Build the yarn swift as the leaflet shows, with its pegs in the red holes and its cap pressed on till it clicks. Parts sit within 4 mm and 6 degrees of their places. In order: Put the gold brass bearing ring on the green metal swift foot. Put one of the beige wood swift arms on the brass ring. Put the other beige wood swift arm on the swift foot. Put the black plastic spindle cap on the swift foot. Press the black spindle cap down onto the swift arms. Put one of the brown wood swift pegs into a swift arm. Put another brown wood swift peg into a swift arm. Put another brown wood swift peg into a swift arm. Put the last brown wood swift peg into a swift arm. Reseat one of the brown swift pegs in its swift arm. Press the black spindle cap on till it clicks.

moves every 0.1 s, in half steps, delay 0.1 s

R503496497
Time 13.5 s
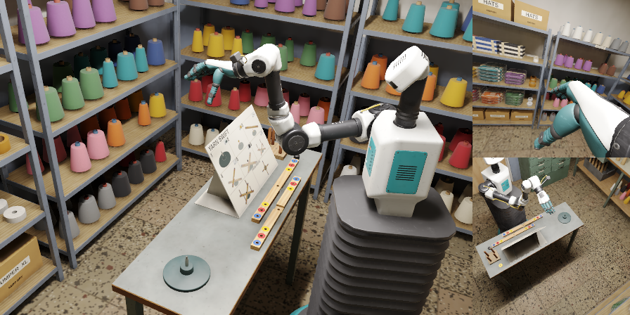C531 R480630571442581491437462568096t515488623i521606624m504606625r487607622l472604602e559672575

hold
R500496500501502502500
R494494506501504504500
R490494514502504506500
R486490520503506509500
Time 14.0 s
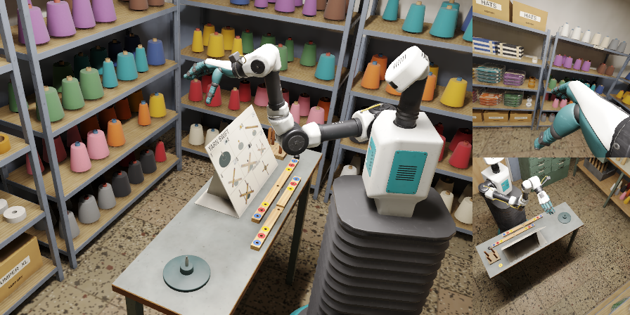C531 R479630572441580493439461569096t515488623i521606624m504606625r487607622l472604602e559672575

R482490526504510511500
R477486532505512513500
R473484537505514515500
R471482544507514519500
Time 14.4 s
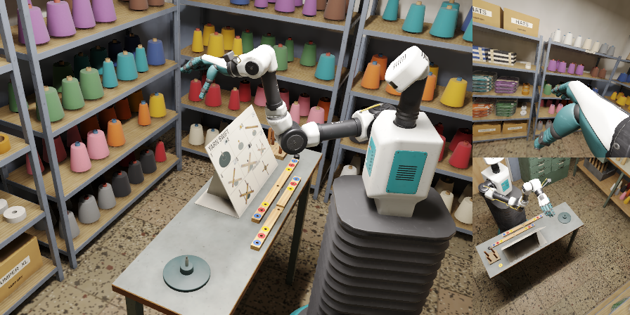C531 R474628579434575499447454572096t515488623i521606624m504606625r487607622l472604602e558673577

R471480549507514521500
R470480553510514522500
R471476555513516525500
R470474558514516527500
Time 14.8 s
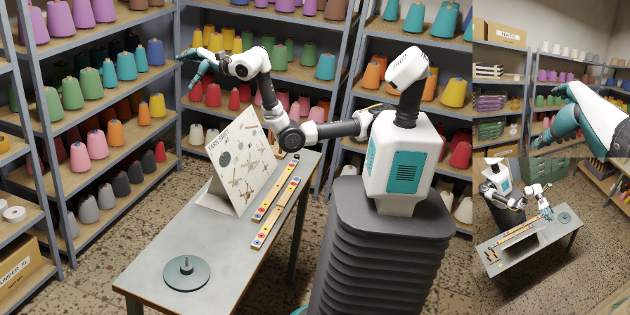C531 R466624591424564511463443573096t515488623i521606624m504606625r487607622l472604602e558674582

R470472560517514528500
R471470561519512529500
R475470560524512530500
R475470556525510529500
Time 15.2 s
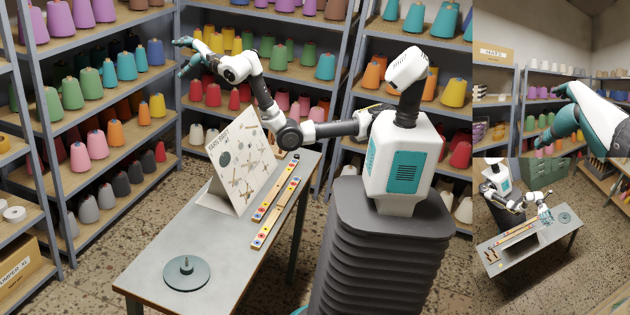C531 R459618605415545527483428567096t515488623i521606624m504606625r487607622l472604602e557676587

R478472551527506528500
R479474548529502528500
R479478542532498525500
R479482535534496524500
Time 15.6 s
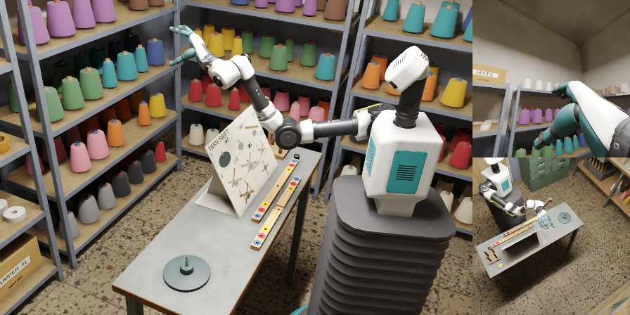C531 R454612617409521537501414551096t515488623i521606624m504606625r487607622l472604602e558678594

R480488528537494521500
R482494521538490516500
R485498516541486515500
R490502512545486512500
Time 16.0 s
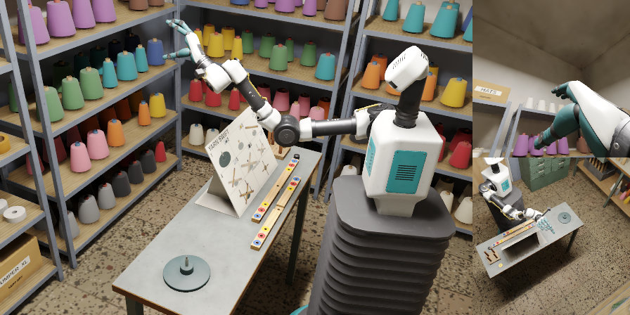C531 R448609623406498534511404527096t515488623i521606624m504606625r487607622l472604602e558680602

R495506510547486506500
R501508508547488502500
R502514512545488496500e509502531
R500522523540490488500e507498531
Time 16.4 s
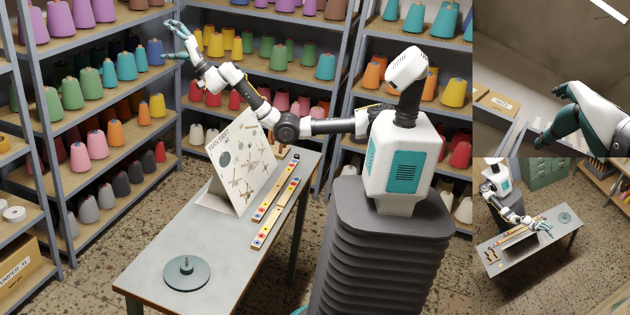C531 R446611626403485521514401494096t515488623i521606624m504606625r487607622l472604602e560682610

R495534540535492479500
R495546557530494470500
R498558566523496464500
R501564574517500460500
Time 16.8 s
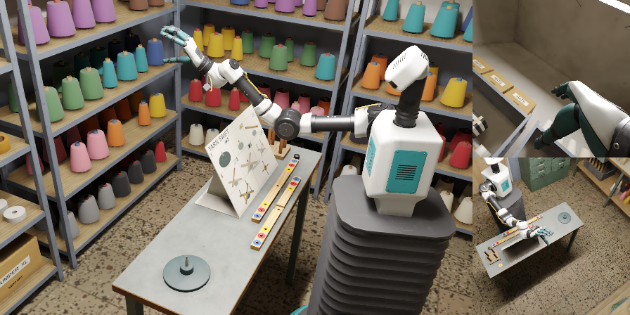C531 R445621636401499513497405470096t515488623i521606624m504606625r487607622l472604602e562681617

R506568581513504455500
R515570588509508454500
R524572596506512451500
R531570597502516453500
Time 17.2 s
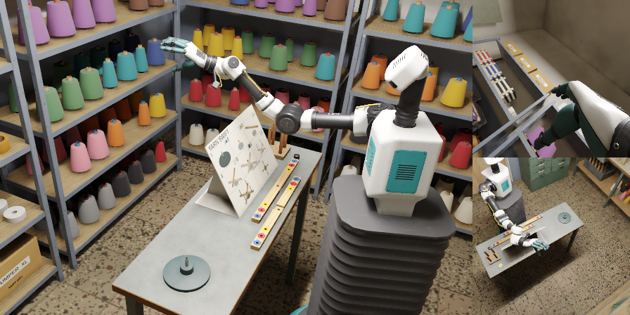C531 R446638655406529518466414463096t515488623i521606624m504606625r487607622l472604602e564680625

R539566601496520455500
R546562598494524455500
R554556597493528458500
R559548593491530463500
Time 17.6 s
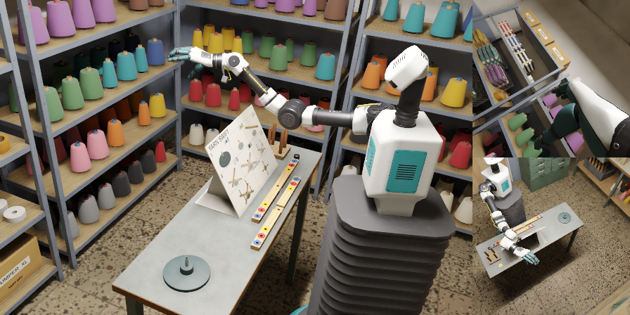C531 R455654677425559529434430473096t515488623i521606624m504606625r487607622l472604602e567678633

R561544586490530465500
R563538581491530469500
R564530571492530473500
R561524563493528475500
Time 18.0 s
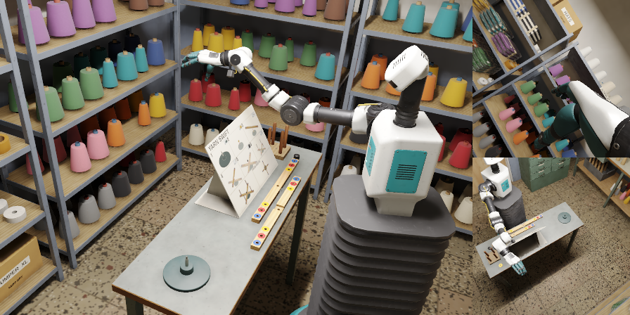C531 R469665697449577538415447494096t515488623i521606624m504606625r487607622l472604602e570676638

R558520554493526479500
R553514547494526483500
R548512538495522487500
R541506530496518489500
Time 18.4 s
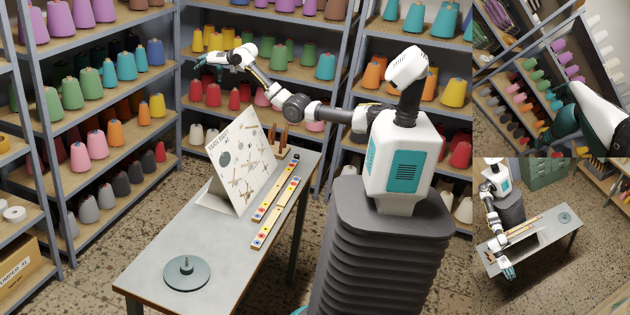C531 R481670709469585542409460514096t515488623i521606624m504606625r487607622l472604602e572675641

R534504524497514491500
R522500513498510494500
R515498505499506496500
hold
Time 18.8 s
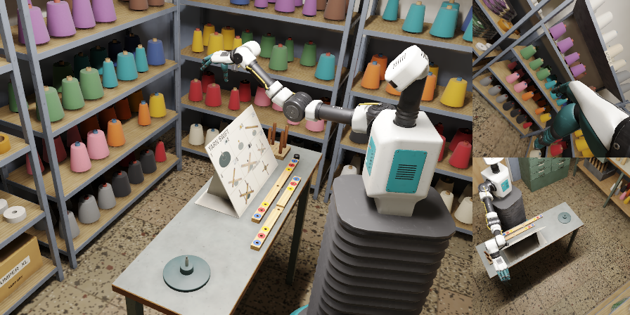C531 R487672714477588542409466523096t515488623i521606624m504606625r487607622l472604602e573675643

hold
R503496497
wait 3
R503494497
R504492494
R506492494
hold
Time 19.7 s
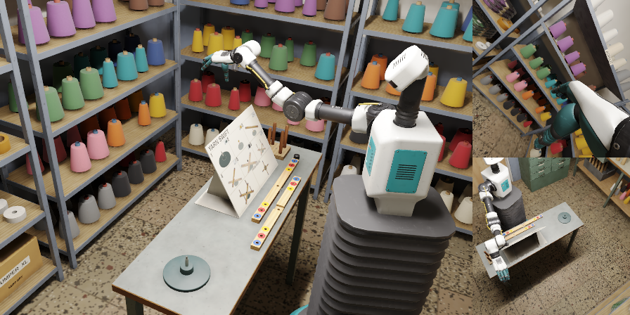C531 R488671714478588542409466524096t515488623i521606624m504606625r487607622l472604602e573674643

hold
hold
R509506490498500501500
R517518483496498499500
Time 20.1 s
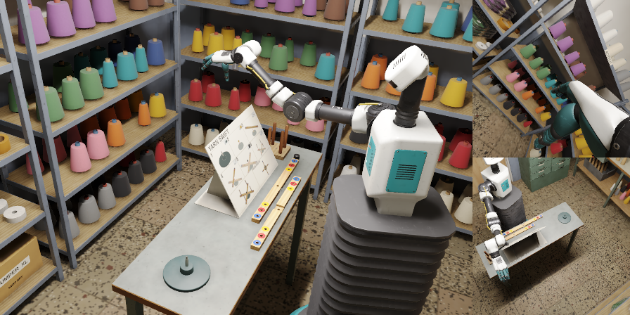C531 R488671713478588542409466524096t515488623i521606624m504606625r487607622l472604602e573675643

R527536475490494497500
R537548467486492497500
R541558462485492495500
R540558462485492495500
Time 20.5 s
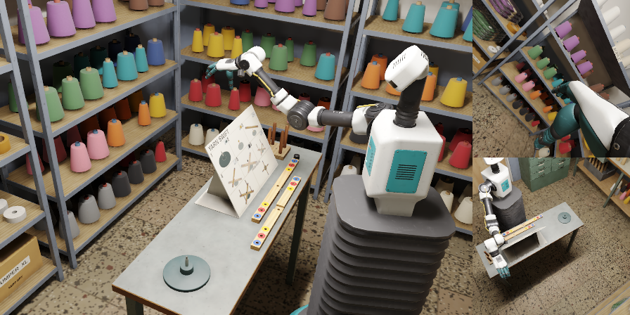C531 R494681708478591534408469522096t515488623i521606624m504606625r487607622l472604602e579685647

R533546469486492497500
R523530477489494498500
R512514487
R506502494
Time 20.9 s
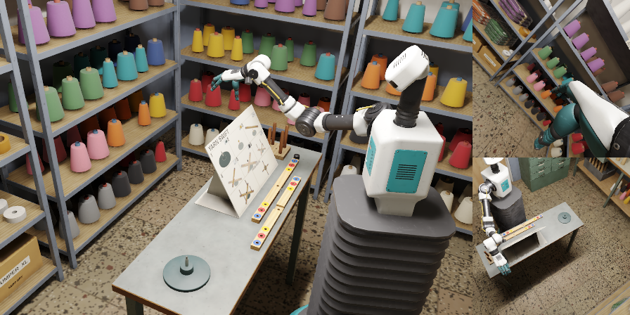C531 R500690702479594525406473520096t515488623i521606624m504606625r487607622l472604602e588695651

hold
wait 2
Ri499500500m500493500r500499500
R501496497i497500500m500467494r500480501l501492504
Ri495500500m501445473r501448487l503463506
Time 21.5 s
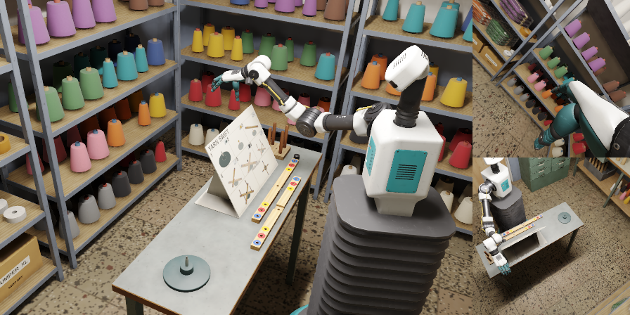C531 R500691702479595525406474520096t515488623i521606624m504605625r487606622l472604602e589695652

Rm502450457r502438457l507439486
Ri497500500m502474462r502460448l506448460
Rm501493479r502488462l504475456
Rm500498493r501499488l500497475
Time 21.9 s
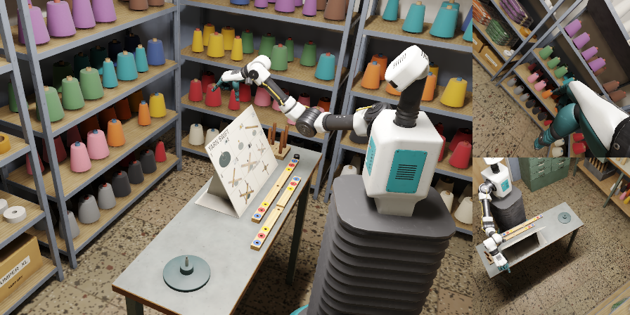C531 R500691702479595525406474520072t515488623i516604624m506545585r489540582l478542588e589695651

Rm500499495r500500498l500500492
Rm500500496r500500498l501500498
Rr500500497l500500496 B499498501
Rl500501497 B497495504
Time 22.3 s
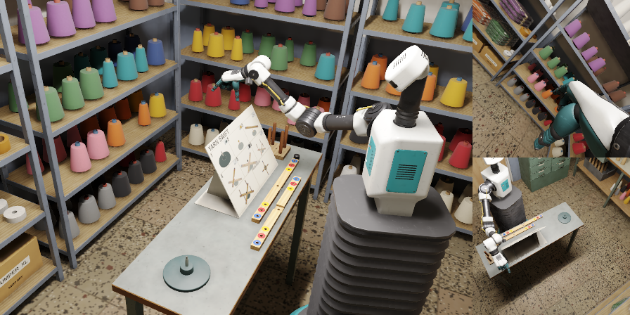C531 R500691702479595525406474520072t515488623i515605624m506543575r490540569l479538563e589695651

Rl500500498 B494492506
B492489508
B490486511
B488482514
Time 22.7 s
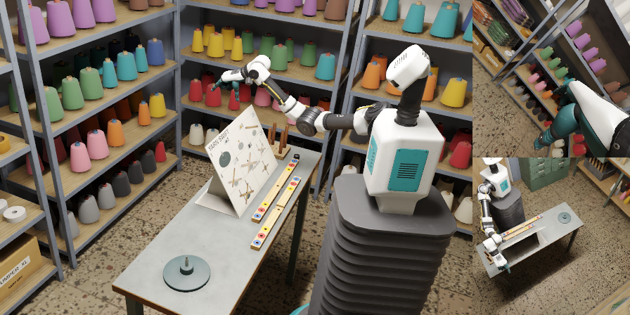C531 R500691702479595525405474519072t515488623i515605624m506544574r490540567l479539560e590695654

B485479516
B484477517
B482474519
B480471521
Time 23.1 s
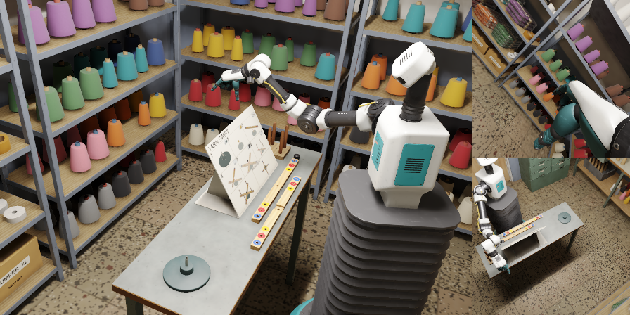C531 R500691704477595523405474514072t515488623i515605624m506544574r490540567l479539560e592695660

B479469524
B478468525
B477466526
B476464527
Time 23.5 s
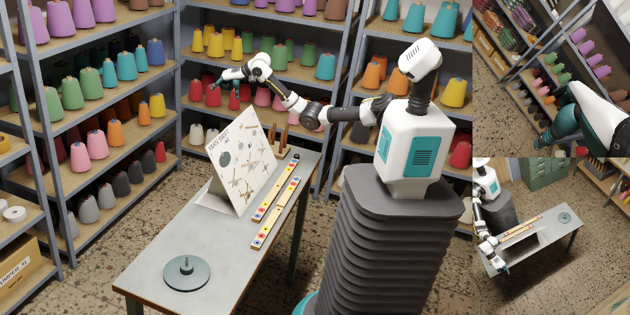C531 R499691706476595522404474508072t515488623i515605624m506544574r490540567l479539560e594695669

B475463527
B474462528
B474462529
B474461529
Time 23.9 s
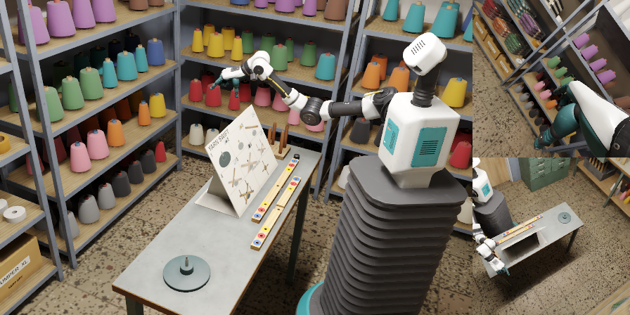C531 R498691709474595520404474499072t515488623i515605624m506544574r490540567l479539560e597695680

B475462529
B474461529
R502496498 B474462529
B475464527
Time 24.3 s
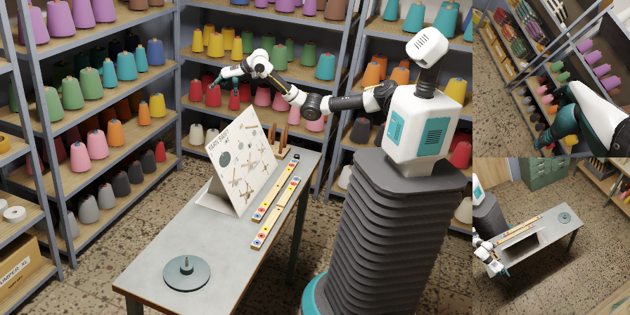C531 R497691712473595517404474491072t515488623i515605624m506544574r490540567l479539560e597695691

B476464527
B477466526
B478468524
B479470523
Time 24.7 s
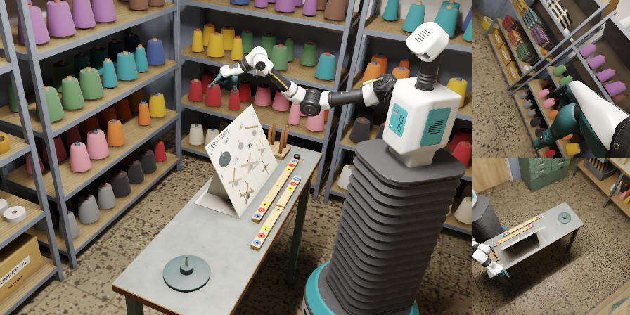C531 R496690715471595515405474483072t515488623i515605624m506544574r490540567l479539560e598695702

B481472521
B483474519
B484476518
B486480516
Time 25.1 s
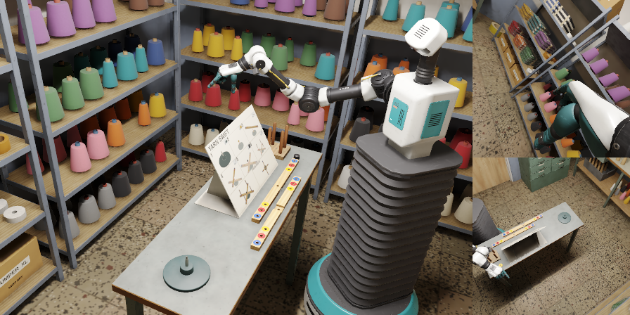C531 R495690717470595513406474476072t515488623i515605624m506544574r490540567l479539560e597695711

B488483513
B490486511
B492489508
B494492506
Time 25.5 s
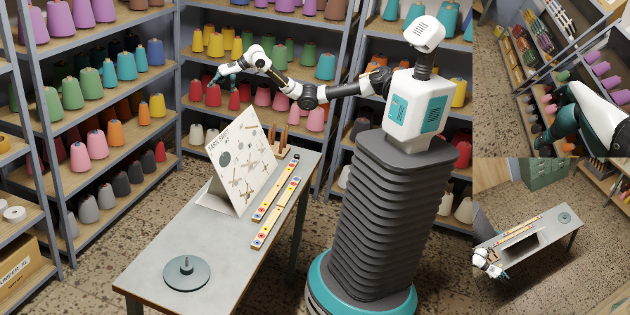C531 R494690718470595512408474473072t515488623i515605624m506544574r490540567l479539560e596695717

B497495504
hold
hold
hold
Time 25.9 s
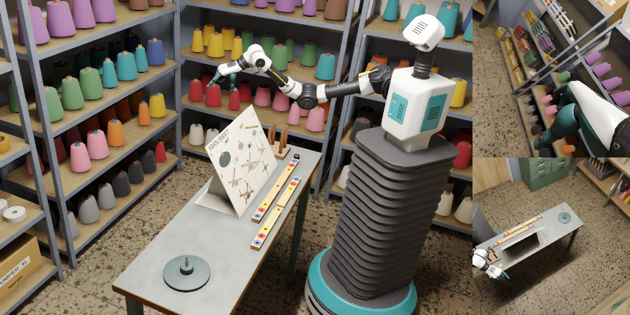C531 R494691719469595511408474471072t515488623i515605624m506544574r490540567l479539560e596695718

hold
hold
R511508498496498497500t500508501i500487501
R519524493493494493500t500512501i500484500
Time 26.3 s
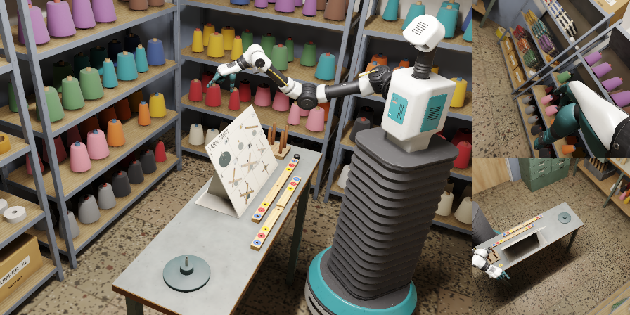C531 R494691718470595511408474471071t515488623i515604624m506544574r490540567l479539560e597696719

R533544487488490488500t500513501i500486496
R541556485485488483500t500511497i500486484
R548568482481486481500t500511490i501488484
R550574482477484478500t501513483i501492489
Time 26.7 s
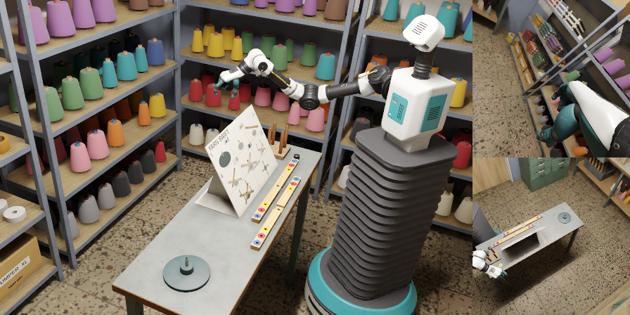C531 R500700716477597502408479467046t515503624i515584619m506544574r490540567l479539560e601699725

R552578482477484478500
R552578480477484478500t499503498i500497499r500500499
R552578480478484476500t499507500i501492497m500500497r500500497l500501498
R550576480477484478500t499501499i500499499m501500500r500501500l500500499
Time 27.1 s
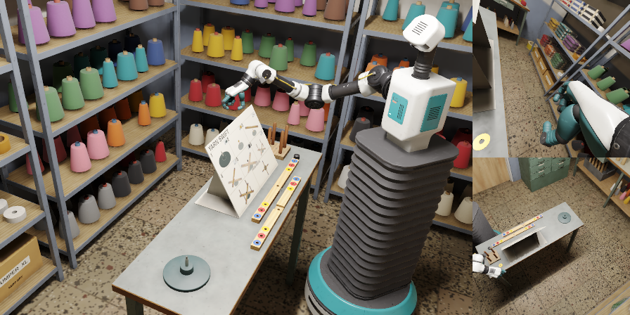C531 R511717711494599485409488459029t516515609i516575608m506544574r490540566l479539560e609702736

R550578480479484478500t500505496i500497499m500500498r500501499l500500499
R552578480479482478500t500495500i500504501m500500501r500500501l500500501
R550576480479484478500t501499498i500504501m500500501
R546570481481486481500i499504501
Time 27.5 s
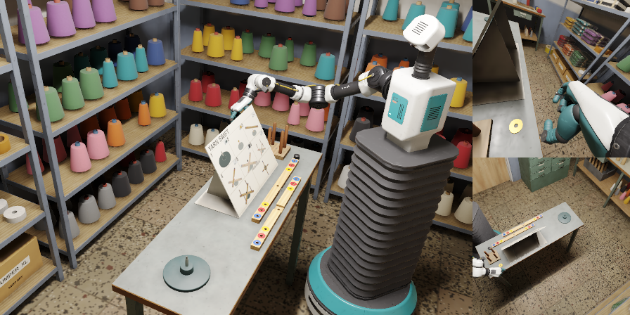C531 R522734707513595470414496450024t515519608i517572606m506544573r490540565l478539559e614705740

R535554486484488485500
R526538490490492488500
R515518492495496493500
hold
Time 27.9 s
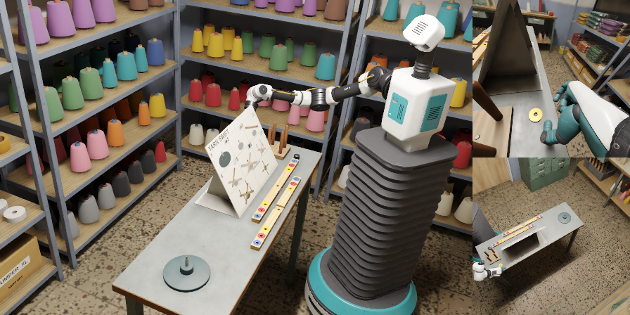C531 R530747704527588461418500443027t516518606i516576607m506544574r490540566l478539560e616708738

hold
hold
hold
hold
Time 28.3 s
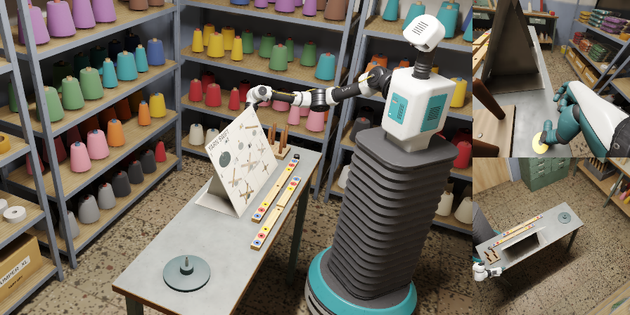C531 R530748703528587460418500442027t516518606i516576607m506544574r490540566l478539560e616708738

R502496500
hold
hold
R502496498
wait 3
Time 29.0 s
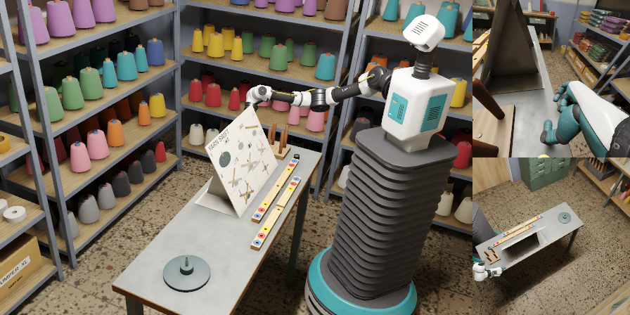C531 R530748703528588461418500442027t516518606i516576607m506544574r490540566l478539560e616708738

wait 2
R490490500500508500500
R473484504500516500500
R457476505500526500500
R446472507500532500500
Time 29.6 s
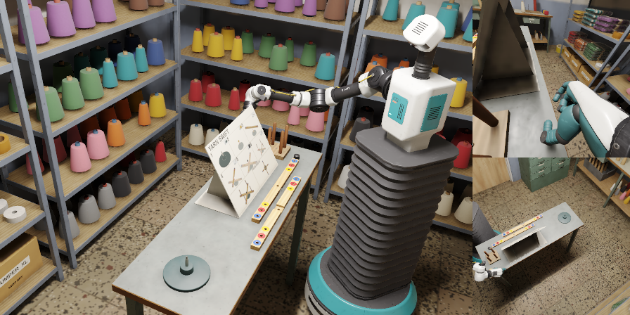C531 R526746704525587458414500449027t516518606i516576607m506544574r490540566l478539560e614708737

R440468508500536502500
R440468506500536502500
R450472506502530500500
R463478504502522500500
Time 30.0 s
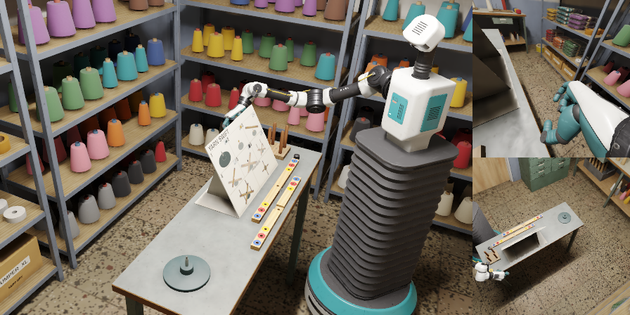C531 R512741705514587453404500472027t516518606i516576607m506544574r490540566l478539560e610707732

R482486501500512500500
hold
hold
hold
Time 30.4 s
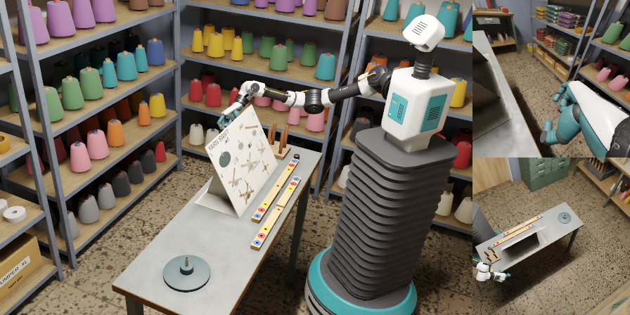C531 R508739706510587452402501480027t516518606i516576607m506544574r490540566l478539560e607705728

R502496498
B499500500
B492499500
B478498501
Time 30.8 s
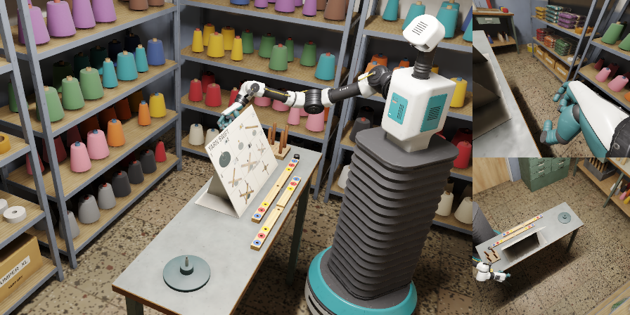C531 R508739706510587452402501480027t516518606i516576607m506544574r490540566l478539560e607705728

B463496501
B451495501
R513490506500502502500 B445494501
B446494502
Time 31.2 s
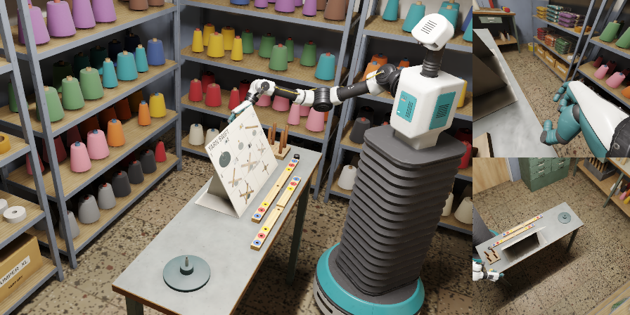C531 R523739714510587452402500479027t516518606i516576607m506544574r490540566l478539560e620706737

B452495501
B462496501
B477498501
B491499500
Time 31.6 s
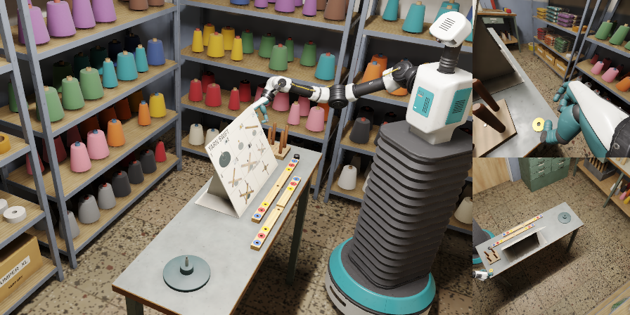C531 R541738724510587452402500479027t516518606i516576607m506544574r490540566l478539560e638706746

hold
hold
hold
hold
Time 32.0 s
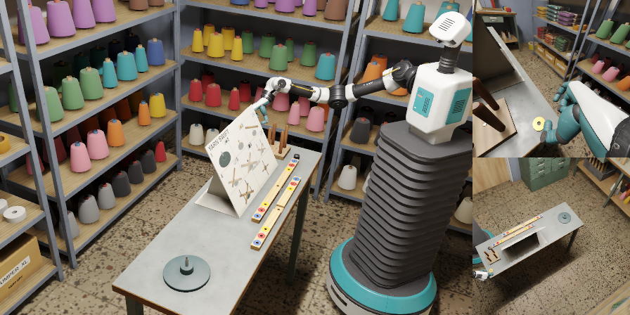C531 R540739723510587452402500479027t516518606i516576607m506544574r490540566l478539560e639706747

hold
hold
hold
hold
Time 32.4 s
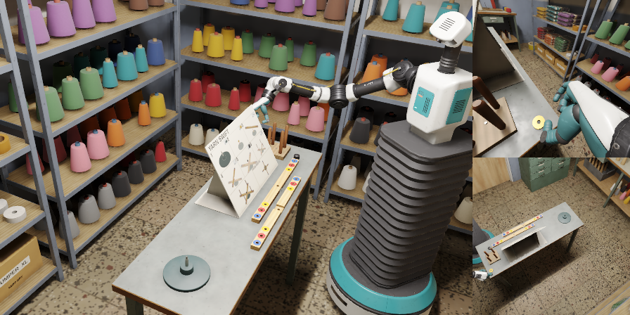C531 R541739724510587452402500479027t516518606i516576607m506544574r490540566l478539560e640706747

hold
R504498499
R508510501500506500500
R511524506500512500500
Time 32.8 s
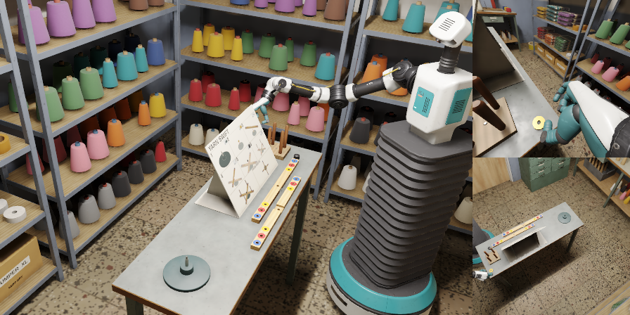C531 R541739724510587452402500480027t516518606i516576607m506544574r490540566l478539560e640706747

R513534508500516500500
R513534508502516502500
R509522504
hold
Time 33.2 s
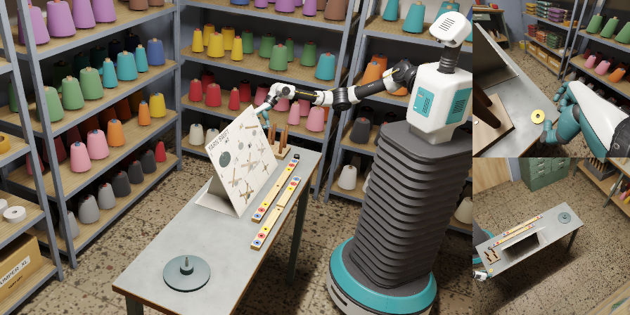C531 R543747726505588452400500490027t516518606i516576607m506544574r490540566l478539560e645710750

hold
hold
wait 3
R506504489
R510514475500502498500
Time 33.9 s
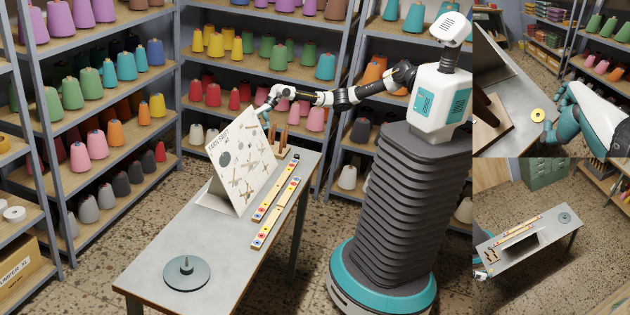C531 R543747726504588452400500490027t516518606i516576607m506544574r490540566l478539560e646711750

R512524468
R512526468
R510526475
R506522487
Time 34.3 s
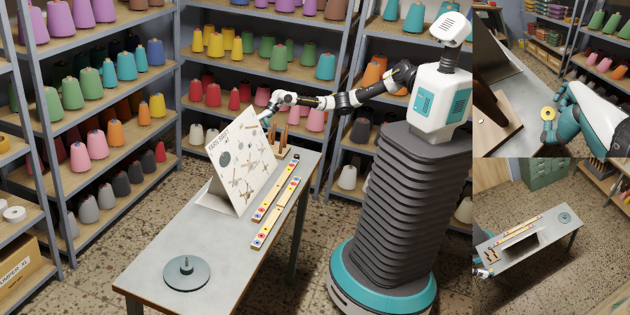C531 R545753719505588452400501491027t516518606i516576607m506544574r490540566l478539560e647715747

R503512494
R502502498
hold
hold
hold
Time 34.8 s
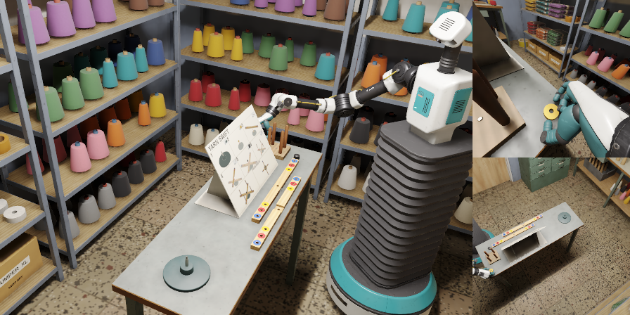C531 R545756719505588452400501491027t516518606i516576607m506544574r490540566l478539560e648716745

hold
R502498498
R502502498
R502504498
R504504501
R504504499
